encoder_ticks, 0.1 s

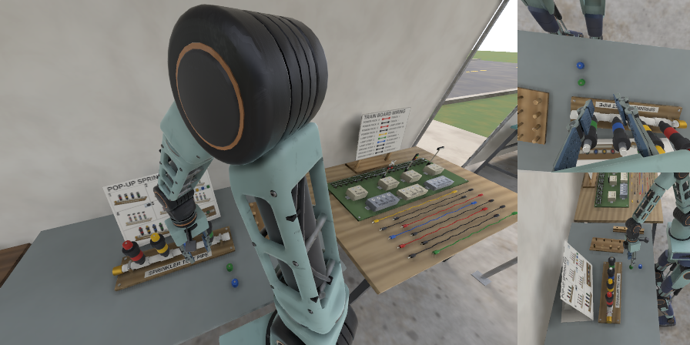R joints -29 15 3 127 -1 38 12, 341 197 186, 0 1 -100, -36 93 1, 47. Torso joints 406. Base. Camera 1 106 755, 74 -27 -62, -34 -94 0
1719,2216,2087,3495,2041,2479,2180,47,406,0,0,2048

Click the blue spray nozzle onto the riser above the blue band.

1758,2202,2086,3560,2044,2469,2103,47,406,0,0,2048
